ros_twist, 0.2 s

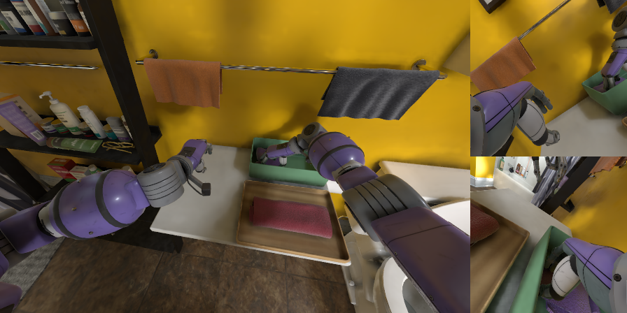R 634 -69 30, 1 5 -100, 16 99 5, 34, tips 15 22 124, 24 71 125, 6 71 125, -10 40 66. L 516 168 160, 48 0 -87, -87 0 -48, 44, tips 15 -17 124, 23 -76 126, 6 -76 125, -10 -40 66. Base. Head 9 45. Camera 174 13 535, 70 11 -70, 16 -99 0

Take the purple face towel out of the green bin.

right_twist: {linear: {x: 0.001, y: 0.001, z: -0.019}, angular: {x: 0.00, y: 0.00, z: 0.00}}
right_gripper: {position: 0.034}
right_thumb: {thumb_x: 0.000, thumb_y: 0.000, thumb_z: 0.000}
right_index: {index_x: 0.000, index_y: 0.000, index_z: 0.000}
right_middle: {middle_x: 0.000, middle_y: 0.000, middle_z: 0.000}
right_ring: {ring_x: 0.000, ring_y: 0.000, ring_z: 0.000}
left_twist: {linear: {x: 0.000, y: 0.000, z: 0.000}, angular: {x: 0.00, y: 0.00, z: 0.00}}
left_gripper: {position: 0.044}
left_thumb: {thumb_x: 0.000, thumb_y: 0.000, thumb_z: 0.000}
left_index: {index_x: 0.000, index_y: 0.000, index_z: 0.000}
left_middle: {middle_x: 0.000, middle_y: 0.000, middle_z: 0.000}
left_ring: {ring_x: 0.000, ring_y: 0.000, ring_z: 0.000}
cmd_vel: {linear: {x: 0.000, y: 0.000}, angular: {z: 0.00}}
head: {pan: 0.00, tilt: 0.00}
